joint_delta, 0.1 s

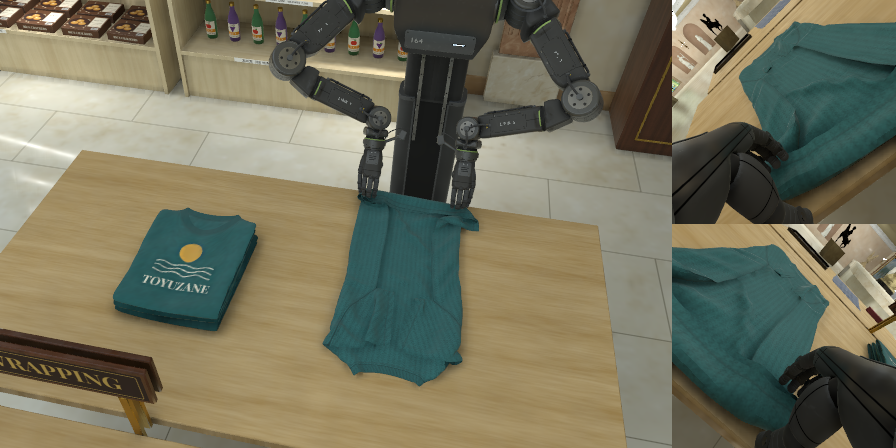R joints 64 42 -118 120 10 -71 106, 380 -126 850, -5 -1 -100, 100 3 -5, 52, tips 13 7 104, 18 72 105, 3 71 105, -11 72 102, -23 74 92. L joints 62 38 -118 120 10 -75 110, 373 108 847, -5 -1 -100, -100 -3 5, 52, tips 13 -7 105, 17 -72 105, 3 -71 105, -11 -71 103, -23 -73 92. Torso joints 834. Base. Camera 1723 15 2055, -69 -13 -71, -20 98 1

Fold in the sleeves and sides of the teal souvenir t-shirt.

R540518504547547485485500t500499500i500500500m500500500r500500500l500500500 L540511505547549476486499t500500500i500500500m500500500r500500500l500500500 B500500500
